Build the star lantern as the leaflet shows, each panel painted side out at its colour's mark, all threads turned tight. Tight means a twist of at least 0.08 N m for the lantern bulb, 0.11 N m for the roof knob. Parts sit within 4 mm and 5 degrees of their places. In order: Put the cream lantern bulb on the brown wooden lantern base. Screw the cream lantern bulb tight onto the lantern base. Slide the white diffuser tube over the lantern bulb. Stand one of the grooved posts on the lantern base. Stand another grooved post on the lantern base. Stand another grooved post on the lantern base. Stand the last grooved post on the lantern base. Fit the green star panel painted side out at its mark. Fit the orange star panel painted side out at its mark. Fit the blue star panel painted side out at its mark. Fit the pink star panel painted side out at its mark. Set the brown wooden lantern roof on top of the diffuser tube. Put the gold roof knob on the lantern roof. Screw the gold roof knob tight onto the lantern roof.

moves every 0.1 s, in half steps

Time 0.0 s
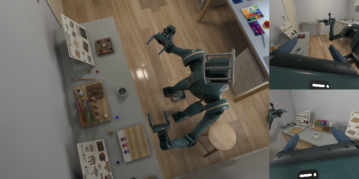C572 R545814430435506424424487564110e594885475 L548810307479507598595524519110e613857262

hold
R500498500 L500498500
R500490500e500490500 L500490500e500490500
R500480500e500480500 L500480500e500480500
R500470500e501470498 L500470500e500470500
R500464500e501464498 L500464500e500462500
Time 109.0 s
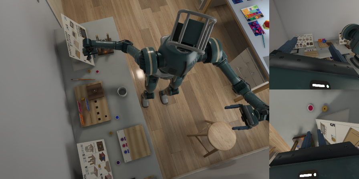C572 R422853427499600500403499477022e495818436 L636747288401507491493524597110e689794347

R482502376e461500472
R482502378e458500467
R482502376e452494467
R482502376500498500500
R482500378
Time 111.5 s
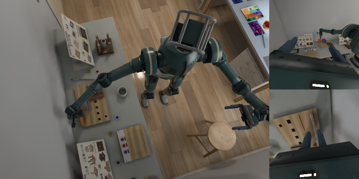C572 R405858306500600499403500474022e458797360 L636747288401507491493524597110e689794347

R501530498
R501538498
R500536500
R500532500
R500528500
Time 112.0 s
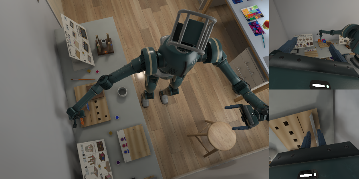C572 R405866306500600499403500474022e460800356 L636747288401507491493524597110e689794347

hold
R500506500
R500500500
R500500500500500500478
hold
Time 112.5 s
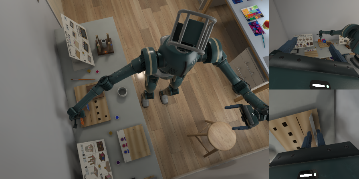C572 R405868306500600499403500474014e461800355 L636747288401507491493524597110e689794347

hold
hold
hold
hold
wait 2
R500474500
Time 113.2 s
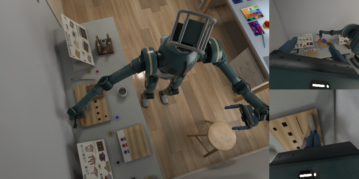C572 R405868305500600499403500474001e461800355 L636747288401507491493524597110e689794347

R500450500
R499430502
R501424503500502500500
R501406503502506501500
R504398508500510500500e481468525
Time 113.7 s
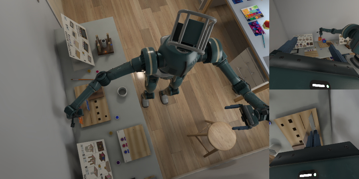C572 R405850306499600500403499476001e456794362 L636746288401507491493524597110e689794347

R511420523500512500500e489494539
R516454541500514500500e494520549
R516474552501516498500
R518478554501518498500
R530486575501524498500e510544571
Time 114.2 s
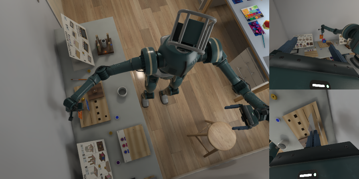C572 R409836315500600499401499489001e455797374 L636747288401507492493524597110e689794347

R539492604502530501500e514544604
R542494621502534501500e517528626
R544492622500536500500e520508629
R546492621501536498500e532512618
R546494621501534498500e541510611
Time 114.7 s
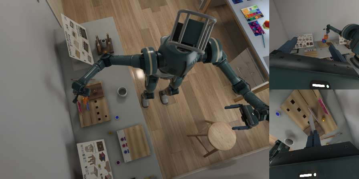C572 R420834344499600499402499518001e460804404 L636746288401507492493524597110e689794347

R547496619501534498500e550512603
R547494619503534499500
R547494619501536498500
R546496621501536498500e573508585
R542498621501534498500e576496587
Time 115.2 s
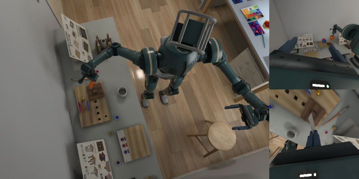C572 R432832374499600499412499547001e476808428 L636746288401507491493524597110e689794347

R535496623501534498500e579492579
R528494625501534498500e579492566
R521494625501534498500
R519494625501534498500
R519494627501536498500
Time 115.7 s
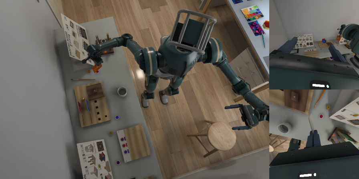C572 R439831407500600499430500571001e497806445 L636746288401507491493524597110e689794347

R517492626500536500500
R518492624500534500500e561488527
R518492622500532500500e554488522
R518494624502532501500e546484520
R518492624502534501500e539480517
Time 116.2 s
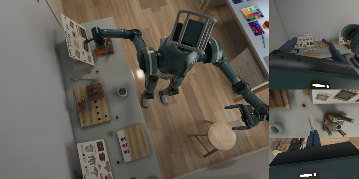C572 R443829436500600499452501588001e512802452 L636747288401507491493524597110e689794347

R516492621502534501500e528484511
R513494606500530500500e515492505
R512500584500524500500e506498502
R508510553503514499500e504504499
R505518529503508499500e503508497
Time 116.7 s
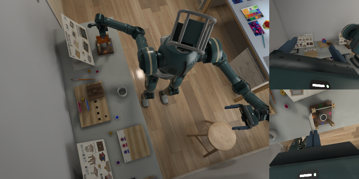C572 R447829464500600499477501597001e517800454 L636747288401507491493524597110e689794347

R501524511
R501524504
R500516500
hold
hold
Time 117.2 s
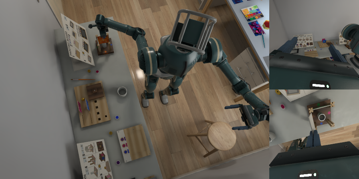C572 R447833466500600500479500598001e517802453 L636747288401507491493524597110e689794347

R496506499
R494512498
R494516498497500501500
R496516499
R498514499
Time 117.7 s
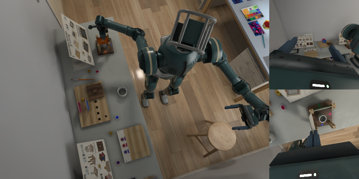C572 R446836465500600499479501598001e517803453 L636747288401507491493524597110e689794347

R499512502
R499508502
R500504500
hold
hold
R500528500
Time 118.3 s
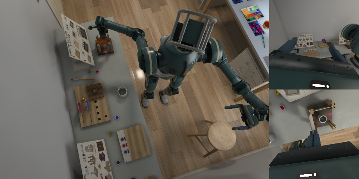C572 R446838465500600499479501598001e517803452 L636747288401507491493524597110e689794347

R500556500
R500574500e508534484
R500576500e504536482
R499578497e504534482
R500574500e503528484
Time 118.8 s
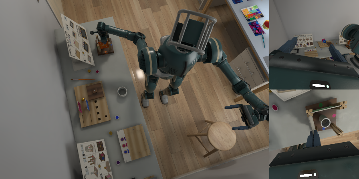C572 R446855465500600499479501598001e519811449 L636747288401507491493524597110e689794347

R500556500
R500540500500500500521
R500520500
hold
hold
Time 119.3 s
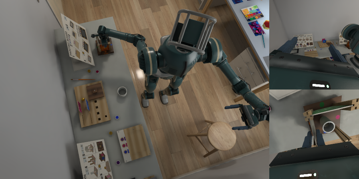C572 R446864465500600499479501598022e519814447 L636746288401507491493524597110e689794347

hold
hold
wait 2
R500476500
R499452497
R496442486502504501500
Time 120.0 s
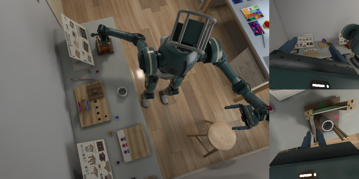C572 R446860465500600499479501598022e519812448 L636746288401507491493524597110e689794347

R492452466500510500500e494498500
R485472432500522500500e485518487
R476492401500532500500e477532475
R473502386500538500500e469540466
R472502383500538500500e463536465
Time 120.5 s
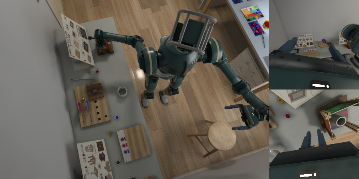C572 R442853449499600500497500600022e515817444 L636746288401507491493524597110e689794347

R472502383500540500500e460520474
R472500383500540500500e458506482
R474502384498540499500e452506480
R472502381498538499500e448502478
R472502381500538500500e443500475
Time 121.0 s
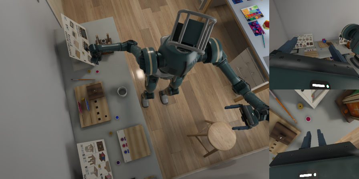C572 R435853418500600499532501595022e503820438 L636747288401507491493524597110e689794347

R472502383500540500500e439498469
R474502384497540501500e436494466
R472502381497540501500e434494459
R472502381500540500500e429490453
R472502381500540500500e431492441
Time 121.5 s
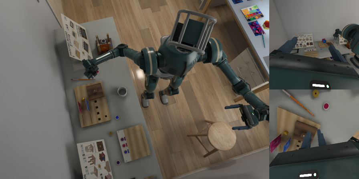C572 R427853384500600500565501576022e485818428 L636747288401507491493524597110e689794347

R472500381500538500500e432486439
R472500381497538501500e432478437
R474502384499540502500e436478432
R474500384499540502500e443482420
R474500384498538499500e446474416
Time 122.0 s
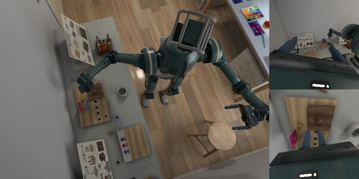C572 R420854353499600500587500549022e468814410 L636747288401507491493524597110e689794347

R474500388498536499500e452470416
R478504408499530502500
R484508429499524502500
R492518460497514501500
R497524482498506499500
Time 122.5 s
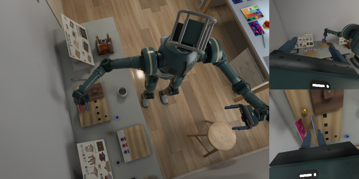C572 R415855332499600500597501526022e460809393 L636747288401507491493524597110e689794347

R501518498
R500506500
hold
hold
R499516502499498502500
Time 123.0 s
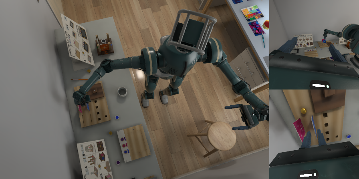C572 R415858332500600499597501526022e460809392 L636746288401507491493524597110e689794347

R499532502
R499540502
R498538499
R498536499
R500530500
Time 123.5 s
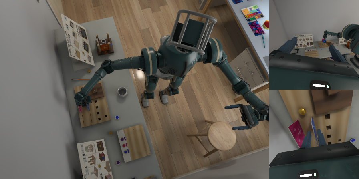C572 R415868332499600499597501526022e461812392 L636747288401507491493524597110e689794347

R500516500
R500506500
hold
R500500500497498501478
hold
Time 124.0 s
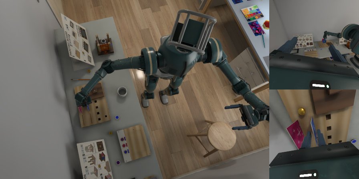C572 R415869332498600498596502527016e462812392 L636747288401507491493524597110e689794347

R500500500500500500500
hold
hold
hold
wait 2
R500476500
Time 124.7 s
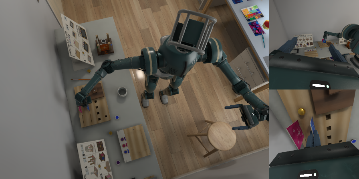C572 R415869332499600499596501527001e462812392 L636747288401507491493524597110e689794347

R499452502
R502438513
R509440530
R517450563
R523460594500502500500
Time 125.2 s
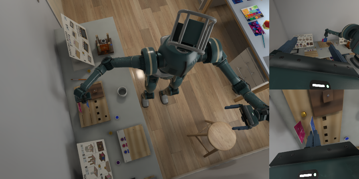C572 R416855338498600498596502527001e462810399 L636747288401507491493524597110e689794347

R527468614
R530474618
R530478618
R530478618503502499500e557506580
R530478620
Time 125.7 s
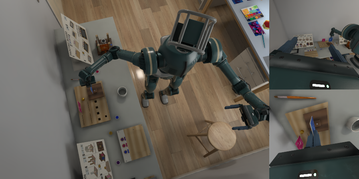C572 R424848368498600498597502525001e475812422 L636746288401507491493524597110e689794347

R530478620501502498500
R530478620
R531478616
R531478616
R530478618501502498500
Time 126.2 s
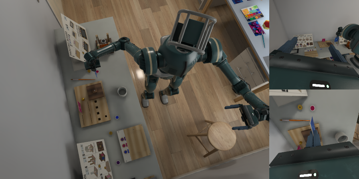C572 R431843396499600498597502525001e492809440 L636746288401507491493524597110e689794347

R530478618
R530478618e567480539
R530478618502502501500
R531478616
R531478616501502498500
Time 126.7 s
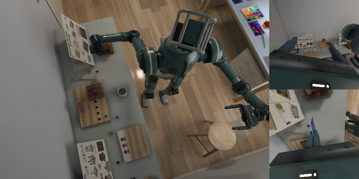C572 R440837430499600499597502523001e510803451 L636747288401507491493524597110e689794347

R531478616e546480520
R531478616e539492511
R529478615500502500500e530498506
R529476615e520496504
R530478611e509496503
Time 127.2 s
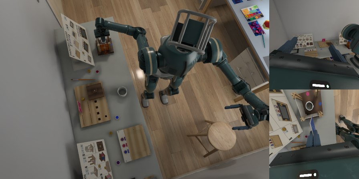C572 R448831460499600498598501522001e519800454 L636747288401507491493524597110e689794347

R526484599e502498501
R520492578503502499500e497496501
R511504550e498502499
R506514527
R501522509
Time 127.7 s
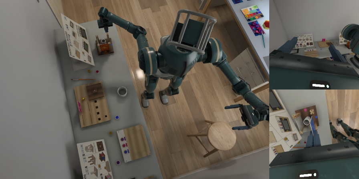C572 R452830478500600499598501521001e519800454 L636747288401507491493524597110e689794347

R501522503
R500516500
hold
hold
hold
R499508504
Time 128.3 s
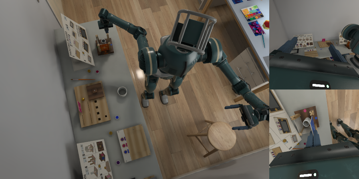C572 R452833478500600499598500521001e520801454 L636746288401507491493524597110e689794347

R499516508
R500522506
R499520502
R500512500499500502500
R500504500
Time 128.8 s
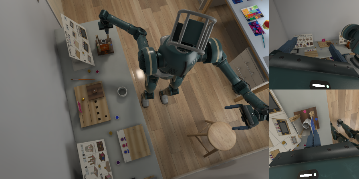C572 R452837479500600499598501521001e520802453 L636747288401507491493524597110e689794347

hold
hold
R500526500
R500554500e500526487
R500576500e501534484
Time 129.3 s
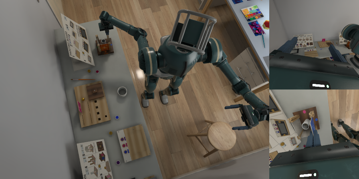C572 R452841479499600499598501521001e521805452 L636747288401507491493524597110e689794347

R498580499500500500500e499532483
R500578500e501530484
R499572497
R500556500
R500540500500500500521
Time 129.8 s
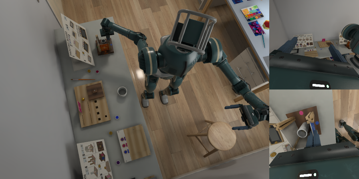C572 R452862479499600499598501521001e521812448 L636747288401507491493524597110e689794347

R500520500
hold
hold
hold
hold
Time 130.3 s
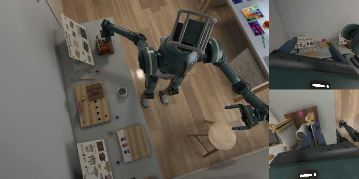C572 R452864479499600499598501521022e520813448 L636747288401507491493524597110e689794347

R500474500
R499450497
R493442483
R484452459e494500500
R473472423e487518489
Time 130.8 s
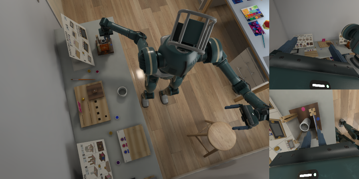C572 R451854475499600499598501521022e521810449 L636747288401507491493524597110e689794347

R463492395e481528481
R458502380500498500500e474530477
R456504378e465530473
R458504380e458530469
R458502380
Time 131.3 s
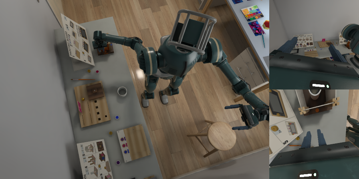C572 R440853446499600499598501522022e513818443 L636746288401507491493524597110e689794347

R458502379500498500500e449510477
R458502379e446502480
R458502380
R456502380498498499500e434496471
R458502380e430492468
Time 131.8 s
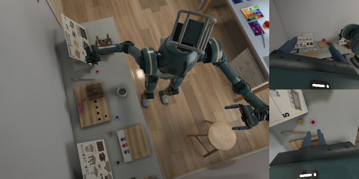C572 R428853411500600499597501523022e498820436 L636746288401507491493524597110e689794347

R458502380e430498456
R458502379500498500500e427492453
R458502379e426484450
R458502380
R458502380497498501500
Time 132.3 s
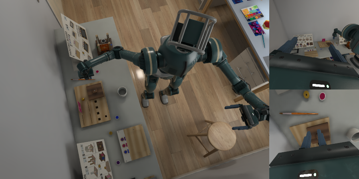C572 R417854379500600500597500524022e479817423 L636746288401507491493524597110e689794347

R458500379e433478429
R458500379e432468427
R458502380
R458502380500498500500
R458502379
